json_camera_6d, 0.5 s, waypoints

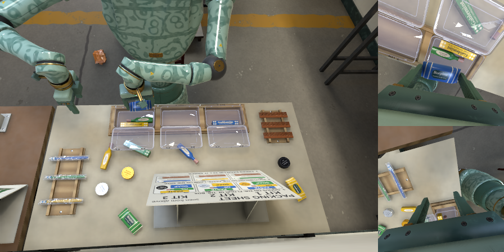R -418 -86 856, -6 46 89, -6 -89 45, 60. L -195 -85 917, -5 43 90, -98 15 -13, 87. Base. Camera 883, 6 -45 -89
{"right": {"position": [-0.418, -0.086, 0.856], "rotation": [-0.996, 0.022, -0.084, -0.058, -0.890, 0.452], "gripper": 0.060}, "left": {"position": [-0.195, -0.085, 0.917], "rotation": [0.192, 0.888, -0.418, -0.980, 0.151, -0.129], "gripper": 0.087}, "base": [0.000, 0.000, 0.000]}

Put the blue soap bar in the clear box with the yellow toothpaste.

{"right": {"position": [-0.417, -0.086, 0.856], "rotation": [-0.996, 0.028, -0.086, -0.064, -0.888, 0.455], "gripper": 0.060}, "left": {"position": [-0.212, -0.079, 0.930], "rotation": [0.056, 0.896, -0.441, -0.997, 0.025, -0.076], "gripper": 0.076}, "base": [0.000, 0.000, 0.000]}
